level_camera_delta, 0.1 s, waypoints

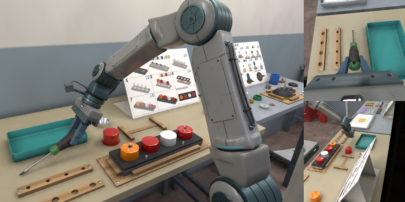R -226 412 629, -44 84 -31, -58 0 81, 32. Base. Camera 1351, 2 40 92, 100 -6 0

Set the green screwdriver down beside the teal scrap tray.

R512542508498501502469
